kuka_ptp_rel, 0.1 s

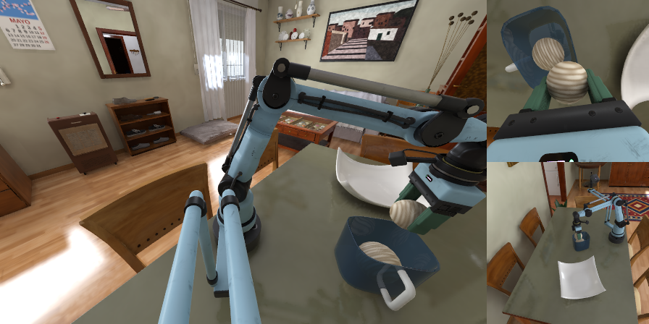R joints 17 20 100 4 93 4, 409 -106 931, -3 8 -100, 35 93 7, 64. Camera 4 -350 1235, 4 86 -52, 100 -5 0

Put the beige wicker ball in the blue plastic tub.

PTP_REL {A1 0.81, A2 -1.33, A3 1.15, A4 -0.83, A5 -0.82, A6 -1.88}
GRIP(53.9)
